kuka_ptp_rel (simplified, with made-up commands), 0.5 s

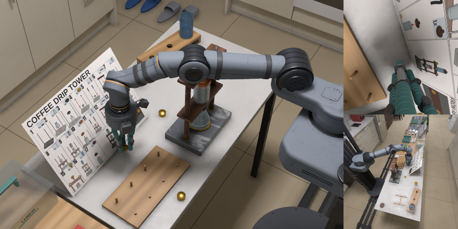R joints 0 -34 78 41 -20 73 -100, 639 285 41, 0 0 -100, 92 39 0, 22. Torso joints 772. Base. Camera -72 1065 1369, 37 -56 -74, -83 -55 0

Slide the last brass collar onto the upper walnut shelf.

PTP_REL {A1 13.49, A2 -12.16, A3 -14.16, A4 14.70, A5 -0.16, A6 -0.79, A7 3.25}
GRIP(17.8)
